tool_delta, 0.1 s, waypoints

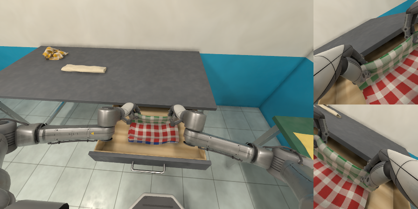R 83 603 432, -23 96 15, -13 -19 97, 0, tips 17 43 134, 23 60 136, 6 59 135, -11 54 132. L -116 603 444, 25 96 12, -25 19 -95, 0, tips 18 -45 132, 24 -61 135, 6 -63 134, -12 -58 131. Base. Head 3 48. Camera 1388, 0 74 67, 100 0 0

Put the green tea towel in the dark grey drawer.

R499486512496499499500t502523490i499486494m500492497r500501500 L503513502504500501499t501482492i498513495m500505498r500500500 B500500500 E501497
